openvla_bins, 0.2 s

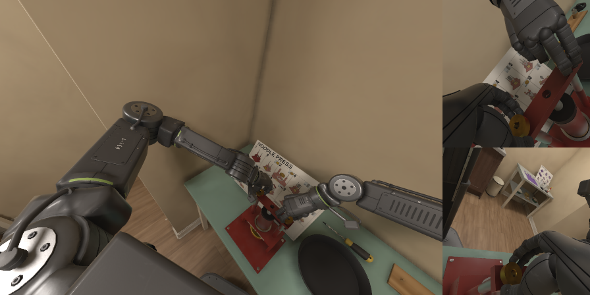R 225 237 492, 0 71 70, -100 1 -1, 28, tips 12 19 105, 20 59 105, 5 60 105, -9 36 47, -18 35 42. L 146 171 561, -2 72 69, -94 22 -26, 29, tips 15 -19 105, 20 -60 105, 6 -62 106, -8 -35 48, -19 -35 44. Base. Camera 803, 0 -71 -70

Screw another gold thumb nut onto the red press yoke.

128 128 129 129 94 95 85 128 128 128 128 128 128 128 128 128 128 128 128 128 128 128 128 129 128 127 94 96 89 128 128 128 128 128 128 128 129 128 128 128 128 128 128 128 128 128 128
